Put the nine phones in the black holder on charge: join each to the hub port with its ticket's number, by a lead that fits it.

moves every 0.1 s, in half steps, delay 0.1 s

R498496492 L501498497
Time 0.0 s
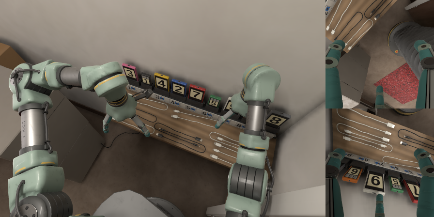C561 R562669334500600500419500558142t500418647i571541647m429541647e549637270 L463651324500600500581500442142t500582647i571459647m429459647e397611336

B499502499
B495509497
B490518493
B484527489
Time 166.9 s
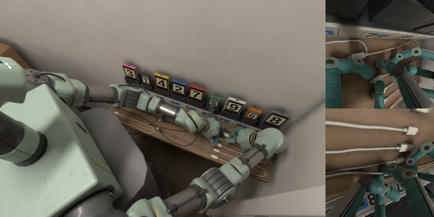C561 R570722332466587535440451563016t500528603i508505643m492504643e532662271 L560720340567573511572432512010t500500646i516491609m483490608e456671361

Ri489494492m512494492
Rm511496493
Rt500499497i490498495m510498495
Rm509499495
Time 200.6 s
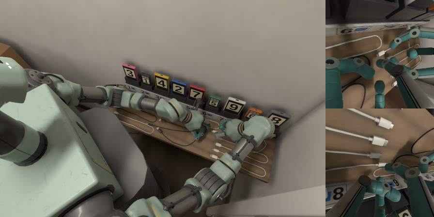C561 R558715338464590525422457545031t500528602i518510647m482511647e529664275 L542713343568573499573432499010t500500647i516491609m483490608e436680367

R505492506489460486500
R503492505489468487500
R502494504493478490500
hold
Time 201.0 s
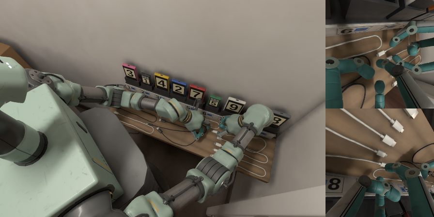C561 R560714339467594512411465530031t500528602i518510647m482511647e530658281 L542713343568573499573432499010t500500647i516491609m483490608e436680367

R499496498498494496500
R496494497
hold
hold
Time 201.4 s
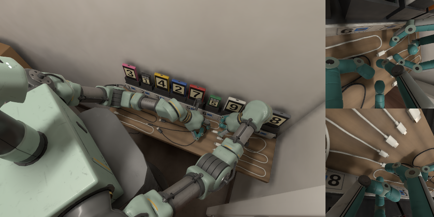C561 R560714339469595509409468526031t500528602i518510646m482511647e530657281 L542713343568573499573432499010t500500647i516491609m483490608e436680367

R496496497
hold
L500498500
R501500497 L502502499
R505504497500502500500 L508506498500502500500
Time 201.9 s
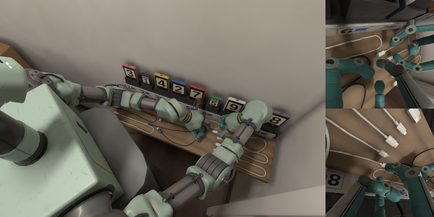C561 R560714339469595509409468526031t500528602i518510646m482511647e530657281 L542713343568573499573432499010t500500647i516491609m483490608e436680367

R512512497500504500500 L517516498500504500500
R516520497501506502500 L524522499500506500500
R516524497 L524528499
R513522496500504500500 L520526499502504499500
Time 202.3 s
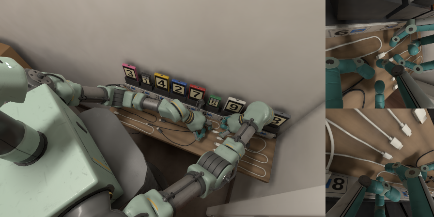C561 R563717339468594510410467529031t500528602i518510647m482511647e532654283 L545717343568573497573432497010t500500647i516491609m483490608e439679367

R505516496 L511520499
R497510493 L502516499
R488504493 L496510500
R483500493 L494508501
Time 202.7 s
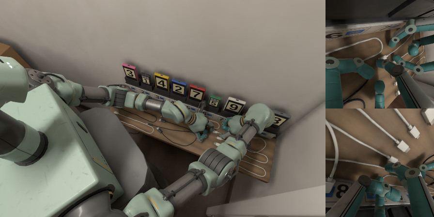C561 R564720339469594510410467529031t500528602i518510647m482511647e532653284 L547720343568573497573432496010t500500647i516491609m483490608e440679366

R478498495 L494506501
R476498496
R476496501 L496502500
R477496502
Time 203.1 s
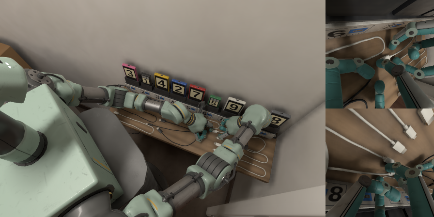C561 R561720339469595510410467529031t500528602i518510647m482511647e530657282 L546721343568573497573432496009t500500647i516491609m483490608e439680366

R481496502 Lt500500499
R485496501
hold
R493496499
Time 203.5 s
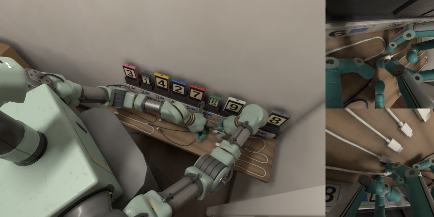C561 R559720339469595510410467529031t500528602i518510646m482511647e529659281 L546721343568573497573432496009t500500646i516491609m483490608e439680366

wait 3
Lt500500501
hold
hold
R496496495
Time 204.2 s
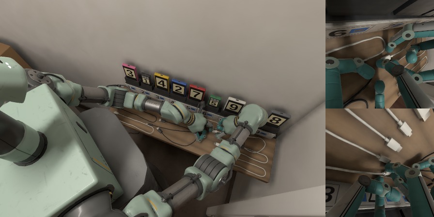C561 R558720339469594510410467529031t500528602i518510646m482511647e529659281 L546721343568573497573432496010t500500647i516491609m483490608e439680366

hold
hold
hold
hold
Ri491495497m508495498
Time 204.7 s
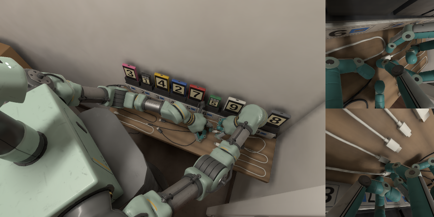C561 R558720339469594510410467529031t500528602i518510646m482511647e529660281 L546721343568573497573432496010t500500647i516491609m483490608e439680366

Ri488493494m512493494
Ri488493494m512493494
Ri488494493m512493493
Ri489494492m511494492
